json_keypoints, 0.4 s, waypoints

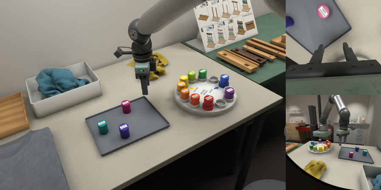R 400 -481 871, -1 0 -100, -58 -82 0, 50. Base. Camera 715 156 1361, -34 -73 -60, -87 48 -9
{"arm": {"points": [400.9, -480.8, 990.9, 420.1, -451.9, 870.8, 379.5, -509.4, 871.0]}, "base": [0.0, 0.0, 0.000]}

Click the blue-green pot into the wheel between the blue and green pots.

{"arm": {"points": [564.5, -460.4, 986.5, 586.0, -433.3, 866.3, 541.6, -488.0, 866.7]}, "base": [-0.1, 0.0, 0.000]}
